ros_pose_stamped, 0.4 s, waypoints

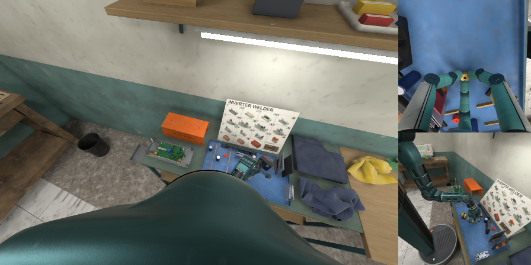R 382 -222 22, 1 0 -100, -56 83 -1, 11, tips 0 -14 151, 13 8 151, -11 6 151. Base. Camera 98 13 843, 53 10 -84, 19 -98 0
pose: {position: {x: 0.3824, y: -0.2224, z: 0.0218}, orientation: {x: -0.293, y: 0.956, z: -0.001, w: 0.005}}
gripper: {position: 0.0110}
thumb: {thumb_x: 0.0000, thumb_y: -0.0140, thumb_z: 0.1511}
index: {index_x: 0.0131, index_y: 0.0075, index_z: 0.1509}
middle: {middle_x: -0.0107, middle_y: 0.0062, middle_z: 0.1506}
base: {forward: 0.0000, left: 0.0000, turn_left: 0.000}

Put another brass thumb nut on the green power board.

pose: {position: {x: 0.3872, y: -0.1991, z: 0.0628}, orientation: {x: -0.289, y: 0.957, z: -0.002, w: 0.006}}
gripper: {position: 0.0170}
thumb: {thumb_x: 0.0000, thumb_y: 0.0100, thumb_z: 0.1362}
index: {index_x: -0.0169, index_y: -0.0104, index_z: 0.1269}
middle: {middle_x: 0.0178, middle_y: -0.0105, middle_z: 0.1278}
